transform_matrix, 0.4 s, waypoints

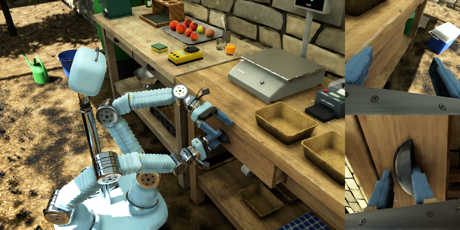R 198 499 49, 0 96 26, 0 26 -96, 32. L 284 449 162, 87 32 -37, 34 -94 0, 94. Camera 1156 -188 906, -76 37 -53, 47 88 -6
right matrix: 1.000 0.000 0.003 0.198 -0.003 0.265 0.964 0.499 -0.001 -0.964 0.265 0.049; gripper: 0.032
left matrix: 0.350 0.343 0.872 0.284 0.131 -0.939 0.317 0.449 0.928 0.003 -0.374 0.162; gripper: 0.094

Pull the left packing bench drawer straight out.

right matrix: 1.000 -0.006 -0.006 0.205 0.006 0.111 0.994 0.405 -0.005 -0.994 0.111 0.069; gripper: 0.000
left matrix: 0.353 0.336 0.873 0.284 0.121 -0.942 0.313 0.449 0.928 -0.004 -0.373 0.161
